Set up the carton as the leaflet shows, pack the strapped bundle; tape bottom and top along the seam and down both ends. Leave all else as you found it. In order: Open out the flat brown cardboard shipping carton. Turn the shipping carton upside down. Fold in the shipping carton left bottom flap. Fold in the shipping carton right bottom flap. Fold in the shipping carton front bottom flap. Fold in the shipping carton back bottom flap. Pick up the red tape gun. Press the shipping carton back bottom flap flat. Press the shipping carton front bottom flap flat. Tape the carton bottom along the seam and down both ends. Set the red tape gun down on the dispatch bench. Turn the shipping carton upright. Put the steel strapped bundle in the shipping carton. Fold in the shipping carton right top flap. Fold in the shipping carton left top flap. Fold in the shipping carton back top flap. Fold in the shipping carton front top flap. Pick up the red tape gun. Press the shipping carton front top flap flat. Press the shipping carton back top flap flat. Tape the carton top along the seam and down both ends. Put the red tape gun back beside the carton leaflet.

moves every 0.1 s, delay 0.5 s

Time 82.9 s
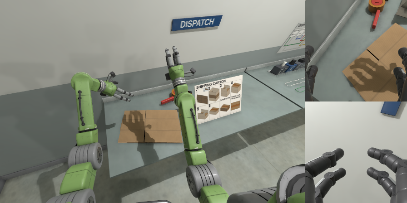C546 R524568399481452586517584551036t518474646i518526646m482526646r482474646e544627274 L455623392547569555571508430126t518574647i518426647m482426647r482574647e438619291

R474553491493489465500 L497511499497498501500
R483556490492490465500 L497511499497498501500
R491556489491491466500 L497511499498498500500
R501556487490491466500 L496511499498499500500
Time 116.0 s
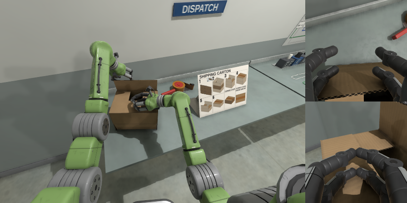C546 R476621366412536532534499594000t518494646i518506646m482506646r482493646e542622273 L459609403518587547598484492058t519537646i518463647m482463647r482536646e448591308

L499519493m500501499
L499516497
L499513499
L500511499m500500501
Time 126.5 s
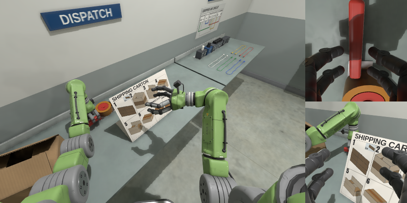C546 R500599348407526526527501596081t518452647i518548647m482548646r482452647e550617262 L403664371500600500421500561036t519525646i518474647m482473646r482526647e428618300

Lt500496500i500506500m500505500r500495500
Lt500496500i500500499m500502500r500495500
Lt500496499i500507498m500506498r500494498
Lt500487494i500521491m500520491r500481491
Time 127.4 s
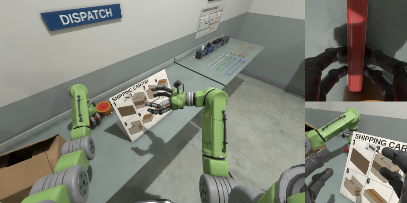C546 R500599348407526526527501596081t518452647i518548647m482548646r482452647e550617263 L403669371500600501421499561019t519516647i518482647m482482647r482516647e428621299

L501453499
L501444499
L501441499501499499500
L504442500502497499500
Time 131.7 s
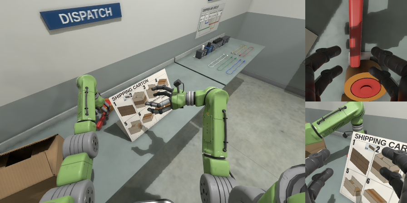C546 R500598348407526526527501596081t518452647i518548647m482548646r482452647e550615262 L418655377498600509402496518046t519530647i518469647m482469647r482530647e435608299

Lt500495500i500505500m500506500r500494500
Lt500495500i500505500m500506500r500494500
Lt500495500i500505500m500501499r500499499
Lt499500500i500505500
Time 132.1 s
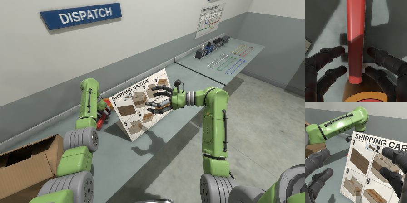C546 R500598348407526526527501596081t518452647i518548647m482548646r482452647e550615262 L418666377501600499402501518032t519523647i518475647m482477647r482522647e434608302

Lt500491496i500513495m500516494r500484494
Lt500482492i500525488m500529487r500471487
Lt500475487i500534481m500537480r500462479
hold
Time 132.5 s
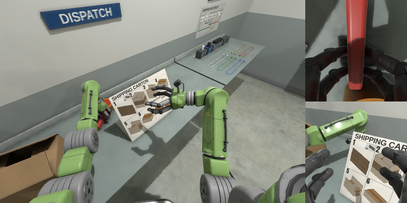C546 R500598348407526526527501596081t518452647i518548647m482548646r482452647e550615262 L418668377500600500402500518020t519517647i518481647m482482648r482517648e435610302

L500495499r500464480
L500491499
L500487499
L500484499
L501481499
L501482499
L501488499
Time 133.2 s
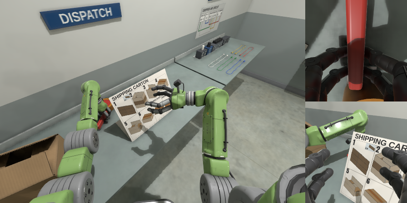C546 R500598348407526526527501596081t518452647i518548647m482548646r482452647e550615262 L418668377500600500402500518016t518515646i518483646m482484646r482515646e435610302

hold
hold
hold
L500494499504501500500
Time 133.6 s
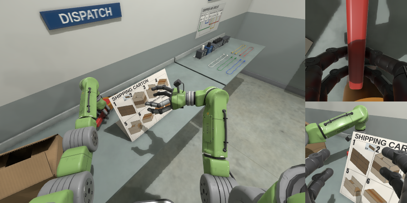C546 R500598348407526526527501596081t518452647i518548647m482548646r482452647e550615262 L418663377500600499402501518016t518515646i518484646m482484647r482516647e435607302

L499489499507502500500
L499483500511503501500
L499477501514503501500
L500470503518503500500
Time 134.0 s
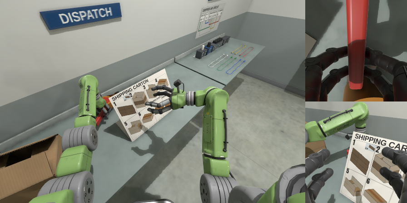C546 R500598348407526526527501596081t518452647i518548647m482548646r482452647e550615262 L418661377500600499402501518016t518515646i518484646m482484647r482516647e435606302

L501463504521502500500
L504454506525500500500
L507448508527498499500
L509446509527495497500
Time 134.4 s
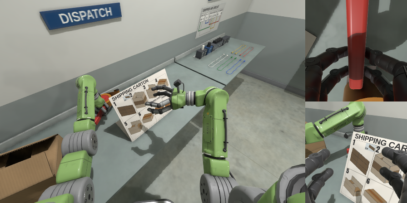C546 R500598347407526526527501596081t518452647i518548647m482548646r482452647e550615262 L418657378500600507402499521016t518515646i518484646m482484647r482516647e435608299

L511448509526493495500
L513448510525491492500
L515449511523490490500
L517450511522489487500
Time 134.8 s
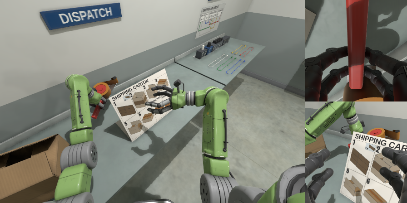C546 R500598348407526526527501596081t518452647i518548647m482548646r482452647e550615262 L418640382501592540403492521016t518515646i518484646m482484647r482516647e436614290

L520450510521488485500
L522451510520488482500
L523452509520489480500r500463478
L524453509519489478500
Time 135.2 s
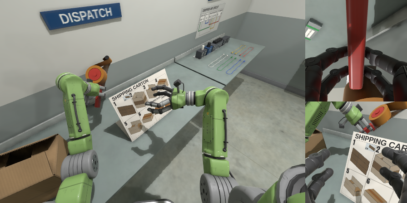C546 R500598348407526526527501596081t518452647i518548647m482548646r482452647e550615262 L423617387502572570400496507016t518515646i518484646m482484647r482516647e437617283

L526455508517490476500
L527458507515491475500
L528460506514492474500
L528463506513494473500t500477488m500534481
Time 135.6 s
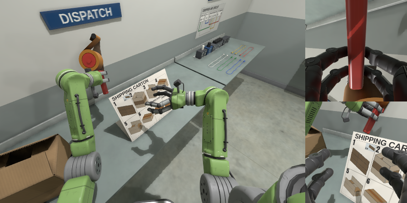C546 R500598348407526526527501596081t518452647i518548647m482548646r482452647e550615262 L432596393503549587402520492016t518515646i518484646m482484646r482516647e440618282

L529465505512495473500
L529468503510496472500
L530470501509497472500
L529473500508497472500
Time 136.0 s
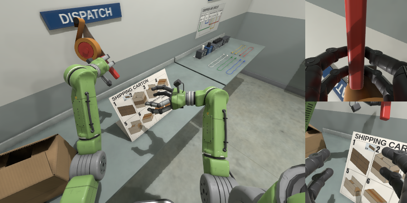C546 R500598348407526526527501596081t518452647i518548647m482548646r482452647e550615262 L442578397502527596419557486016t518515646i518484646m482485646r482516647e445617283

L530475500508498471500
L531477499507499471500
L532478497505500470500
L532481496504501470500
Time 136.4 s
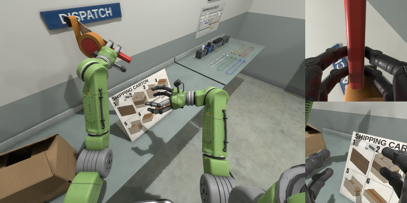C546 R500598348407526526527501596081t518452647i518548647m482548646r482452647e550615262 L455563400503511599451587492016t519515646i518484646m482485646r482516647e450615286

L532483495504501470500
L532487493503501471500
L533488492502501470500
L533491491501502470500
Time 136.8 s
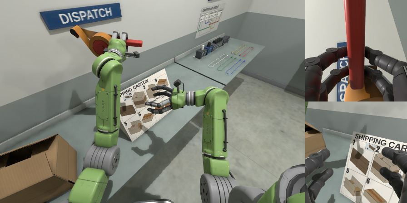C546 R500598348407526526527501596081t518452647i518548647m482548646r482452647e550615262 L468553400502500600493600500016t519515646i518484646m482485646r482517647e457612288

L533492490500502471500
L534494489499502471500
L534496487499502470500
L534499485498501470500
